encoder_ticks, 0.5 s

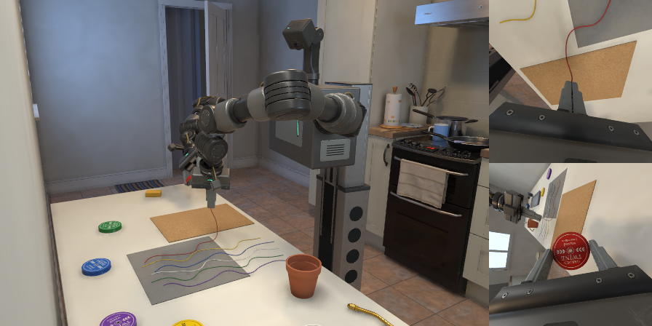R joints 80 55 -101 121 -18 6 122, 469 -113 97, 15 86 -49, 54 -48 -69, 69. L joints 109 37 -117 112 -52 17 -123, 481 180 93, -7 -33 -94, 94 -34 5, 0. Torso joints 713. Base. Camera 768 1237 503, -34 -91 -25, -94 35 0
2960,2674,893,3421,1842,2118,3434,69,3284,2468,718,3328,1453,2239,651,0,713,0,0,2048

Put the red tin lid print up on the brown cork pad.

2849,2632,933,3453,1975,1982,3580,63,3223,2450,755,3303,1506,2189,835,2,713,0,0,2048
